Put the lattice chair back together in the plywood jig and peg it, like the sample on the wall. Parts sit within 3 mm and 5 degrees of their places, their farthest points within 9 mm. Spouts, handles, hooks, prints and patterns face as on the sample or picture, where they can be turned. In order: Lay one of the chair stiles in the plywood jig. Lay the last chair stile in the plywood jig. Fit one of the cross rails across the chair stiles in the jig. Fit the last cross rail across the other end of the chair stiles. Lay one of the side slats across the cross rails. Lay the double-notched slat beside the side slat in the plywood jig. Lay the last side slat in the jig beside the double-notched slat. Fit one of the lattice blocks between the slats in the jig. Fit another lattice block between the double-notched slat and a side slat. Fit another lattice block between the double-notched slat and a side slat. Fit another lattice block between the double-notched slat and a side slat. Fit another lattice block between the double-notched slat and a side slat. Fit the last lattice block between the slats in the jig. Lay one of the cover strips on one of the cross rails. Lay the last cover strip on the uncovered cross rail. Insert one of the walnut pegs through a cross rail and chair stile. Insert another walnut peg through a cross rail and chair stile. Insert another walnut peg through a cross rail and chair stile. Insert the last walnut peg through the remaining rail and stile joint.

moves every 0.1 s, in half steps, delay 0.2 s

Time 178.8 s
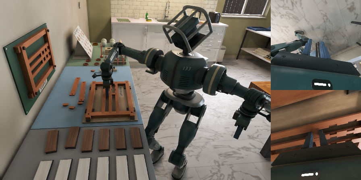C530 R456673522500600501488499599021e471608594 L626650403499600500434500425028e685627434

R502504502
hold
hold
R502504502500500500510
R502504502500500500508
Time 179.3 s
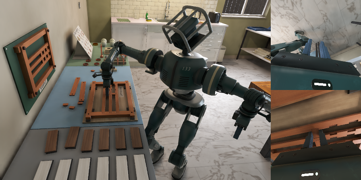C530 R456673522500600500488500599021e472608595 L625650403500600500434500425028e685627433

hold
hold
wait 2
R500484498
R498468496
R487456490500502500500
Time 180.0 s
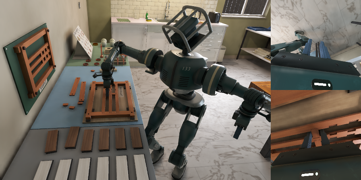C530 R456673523500600500488500599029e472607595 L625650403500600500434500425028e685627433

R471452479500506500503
R447468464500508500500
R429490450500508498500
R418502444500508500500
R416502442500508502500
